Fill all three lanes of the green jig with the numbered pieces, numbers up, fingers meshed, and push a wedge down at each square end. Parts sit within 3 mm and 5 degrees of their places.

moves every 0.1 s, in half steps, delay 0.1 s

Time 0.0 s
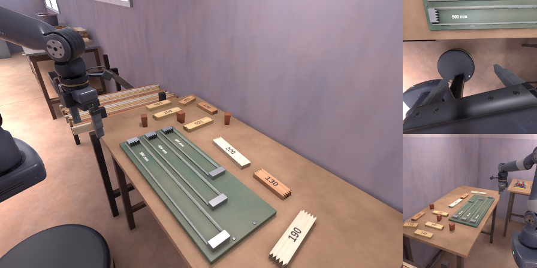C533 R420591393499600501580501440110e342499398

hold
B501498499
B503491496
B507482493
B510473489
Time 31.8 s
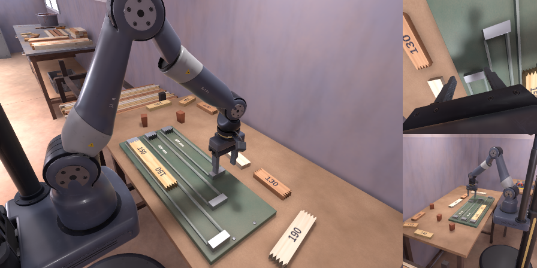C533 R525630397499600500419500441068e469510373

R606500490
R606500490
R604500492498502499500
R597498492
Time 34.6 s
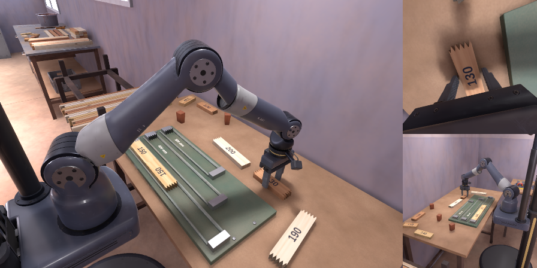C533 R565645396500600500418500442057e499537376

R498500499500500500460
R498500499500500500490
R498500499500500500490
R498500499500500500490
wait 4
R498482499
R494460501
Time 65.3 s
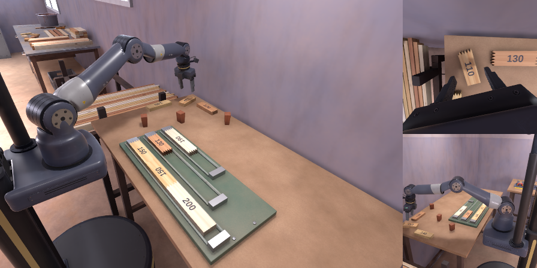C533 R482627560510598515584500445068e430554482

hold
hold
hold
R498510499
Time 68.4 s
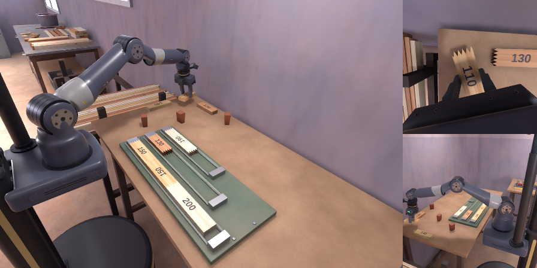C533 R482633557509598515586500448044e430551481

R515472401500478500500
R516484396499476502500
R516492396499474502500
R516498396500474500500
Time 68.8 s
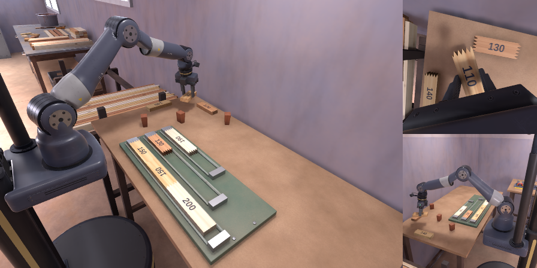C533 R485627536507598517593500463044e431535468

R515498394500474500500
R515498394497474500500
R515498394497476500500
R514500395500476500500
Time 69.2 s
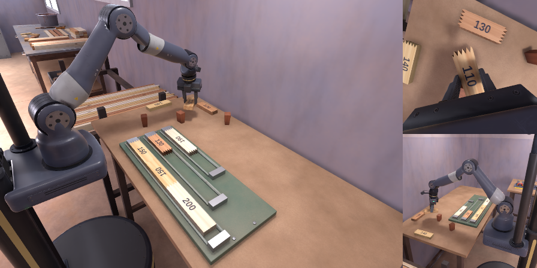C533 R489627514503598517599500483044e432525455

R515498394500474500500
R514498395497474500500
R516498396498474499500
R515500394500474500500
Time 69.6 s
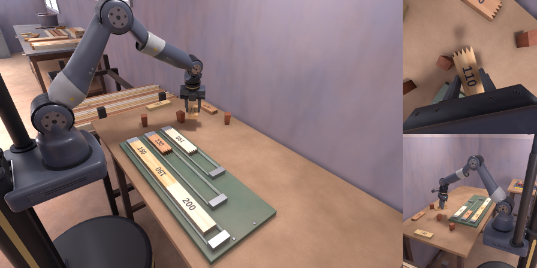C533 R493627491500598518600500502044e434520444

R515498394500474500500
R516498396497476500500
R514500395497476500500
R515500394498474499500
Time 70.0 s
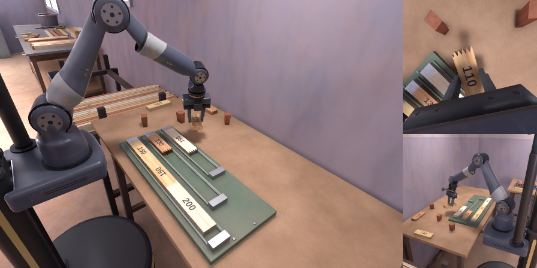C533 R497627468496598517598500522044e436517433

R515498394500474500500
R515498394500474500500
R514502395497474500500
R514504395497476500500
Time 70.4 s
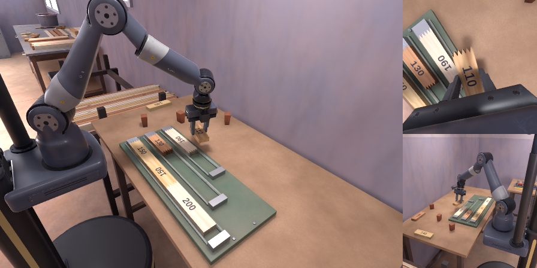C533 R500627445493598517591500541044e439517422

R515506398500476500500
R513508407500478500500
R508514430498482499500
R505516456498490499500
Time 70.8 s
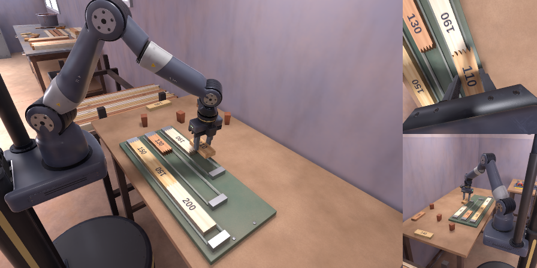C533 R504628423490598515583500556044e442519413

R502512481498496499500
hold
hold
hold
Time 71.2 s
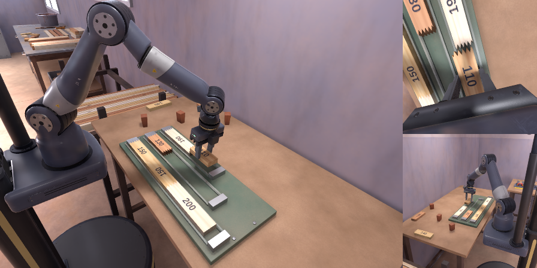C533 R505631417490598514580500561044e444521410

hold
hold
hold
R499500502
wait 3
R497510508
R495522514502500501500
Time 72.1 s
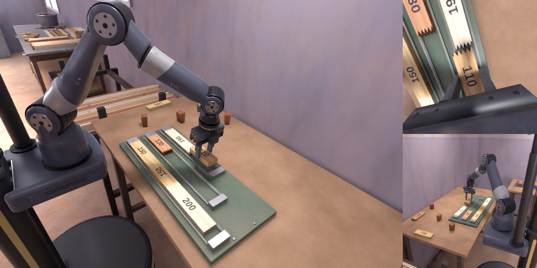C533 R505631417490599514580499560044e444521411

R496530512
R497534508
R494528508
R492516511
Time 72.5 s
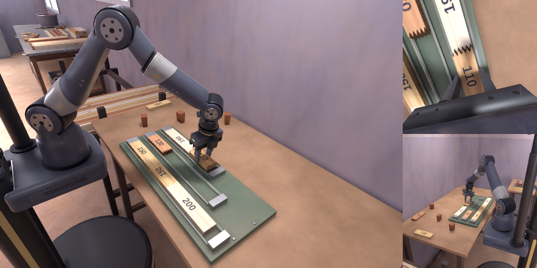C533 R504639420489598515580500560044e447524412

R490506513
R488502513
R488500513
R488502513500500503524
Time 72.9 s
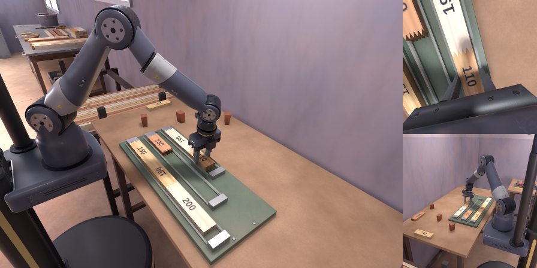C533 R503640421490599514580499560044e447524413

R488502513
hold
R498498503
hold
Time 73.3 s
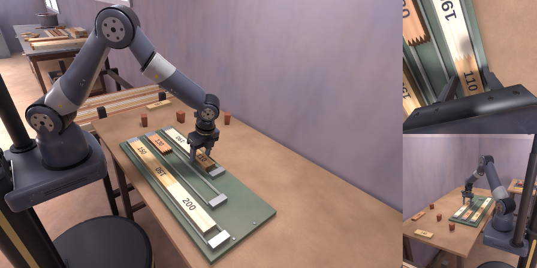C533 R501640423489598514580500561066e447524414

hold
hold
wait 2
R498482499
R500462507
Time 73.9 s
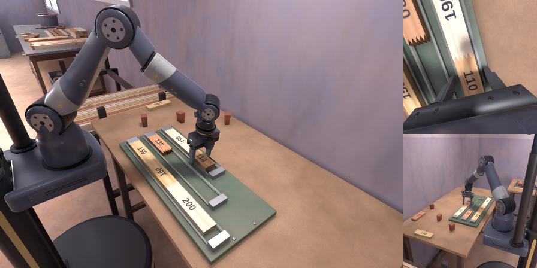C533 R502640423489598514580500561068e447524413

R502452534500500497500
R503454565
R503466588500500497500
R505480599501500496500
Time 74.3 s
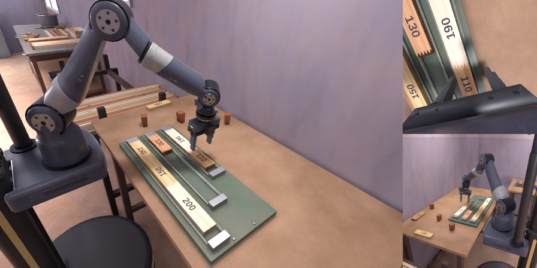C533 R502630433490599514580499561068e442520417

R507490603
R507494603502500497500
R507498603501498496500
R507500603501500496500
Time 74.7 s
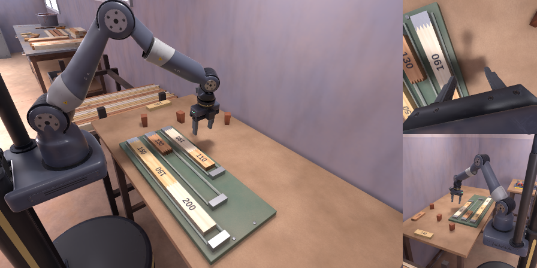C533 R504628456493599514579497561068e442520427

R507500606501500496500
R506498605501500496500
R506498605502500494500
R505500602
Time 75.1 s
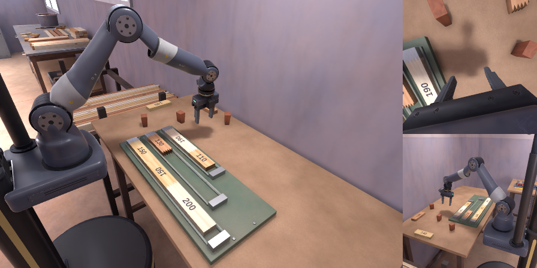C533 R505629480496599513579495561068e442525439

R507498603501500496500
R507498606501500496500
R506498605501500496500
R507498603502500494500
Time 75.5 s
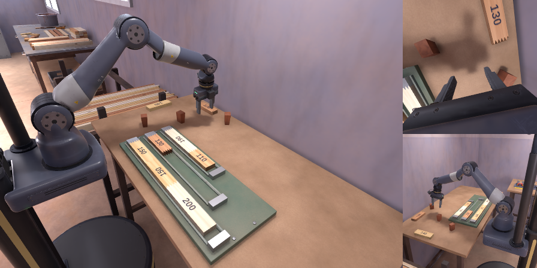C533 R507629503499599513579493561068e444533451

R505498602
R505498602502500497500
R507500600501500496500
R507500593501500496500
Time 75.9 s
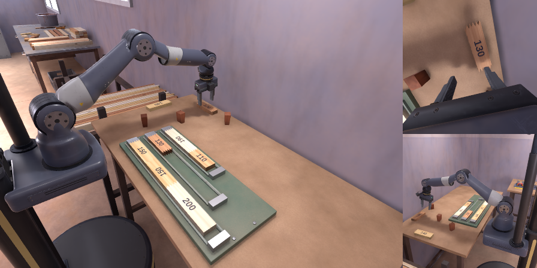C533 R508629526502599514579490561068e445545463

R506498572
R503498545502500497500
R501496521
hold
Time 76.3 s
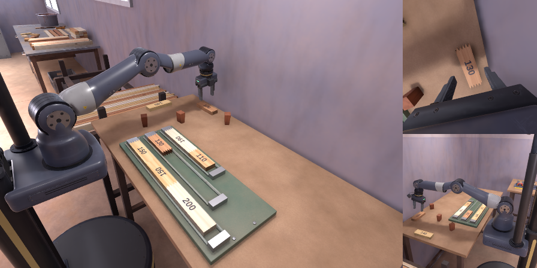C533 R509629540504599514578488561068e446563473

R500498500
hold
hold
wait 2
R499498494
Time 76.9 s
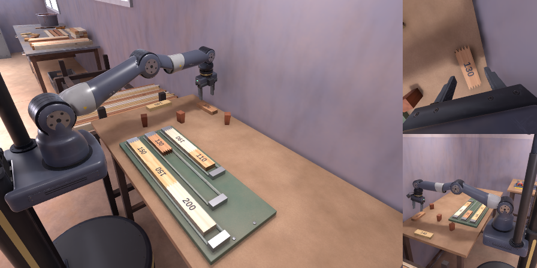C533 R509629541504599514578488561068e446565473

hold
hold
R500498497
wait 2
R500518497494498495500
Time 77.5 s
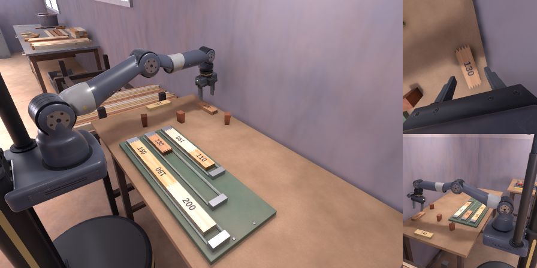C533 R509629540504599514578488561068e446564473

R502540497489496492497
R501556498490496493500
R502558497495498494492
R500548497
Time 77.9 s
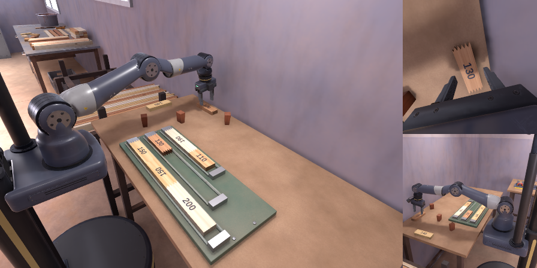C533 R510638540509599508576488564061e446568475

R500534497
R500516497
hold
hold
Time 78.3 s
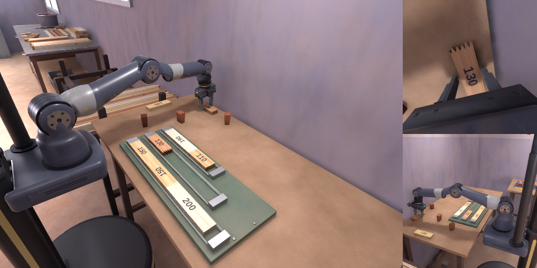C533 R510645540510599508576488564057e446571476

R498498499500500500460
R498498499500500500460
R500498497500500500460
R500498497500500500460
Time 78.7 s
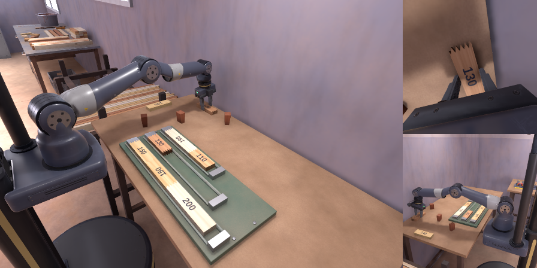C533 R510645540510599508576488564045e446571476

R500498497500500500490
R498498499500500500490
R498498499500500500490
hold
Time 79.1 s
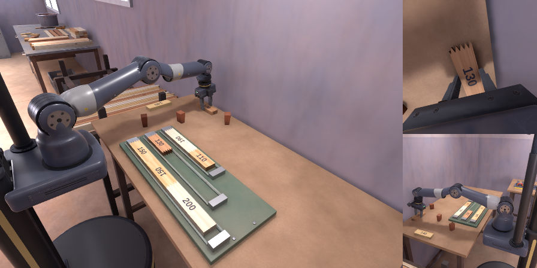C533 R510645540510599508576488564045e446572476

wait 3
R498480496
R498460493500502500500
R494438475500516500500
R491428453500532500500
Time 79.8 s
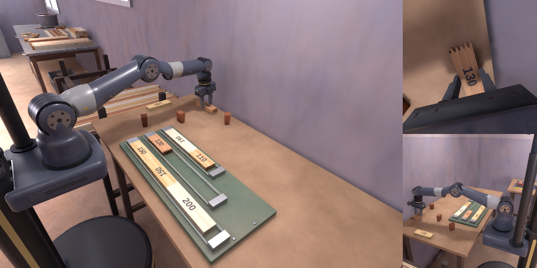C533 R510641540510599508576488563045e446569476

R486436429502550501500
R481458410502562501500
R479474401500568500500
R477484402499570502500
